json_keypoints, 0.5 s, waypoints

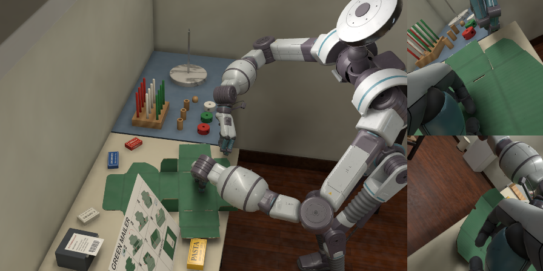R 586 -116 852, 23 11 -97, -1 99 11, 8, tips 24 38 133, 26 79 135, 8 54 92. L 714 34 799, 5 -8 -100, 0 100 -8, 1, tips 24 -42 129, 27 -73 132, 9 -54 88. Base. Camera 1010 1578 2243, -16 -79 -60, -99 17 3
{"right": {"points": [559.4, -129.6, 968.6, 586.6, -130.1, 850.8, 586.3, -102.2, 854.0], "thumb": [24.0, 38.0, 133.2], "index": [26.1, 79.0, 135.1], "middle": [8.3, 53.9, 92.4]}, "left": {"points": [707.3, 43.9, 918.1, 713.6, 44.7, 797.8, 713.6, 23.9, 799.5], "thumb": [23.9, -42.3, 129.3], "index": [27.2, -73.1, 132.2], "middle": [8.5, -54.1, 87.6]}, "base": [0.0, 0.0, 0.000]}

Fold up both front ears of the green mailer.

{"right": {"points": [562.2, -130.5, 968.2, 589.2, -131.2, 850.4, 588.9, -102.9, 853.6], "thumb": [23.8, 37.2, 133.4], "index": [25.7, 79.3, 134.8], "middle": [8.3, 53.9, 92.5]}, "left": {"points": [706.6, 43.0, 908.1, 712.6, 45.8, 787.6, 712.6, 20.2, 789.8], "thumb": [23.9, -39.2, 132.7], "index": [26.5, -77.0, 134.6], "middle": [8.6, -54.6, 84.8]}, "base": [0.0, 0.1, 0.000]}
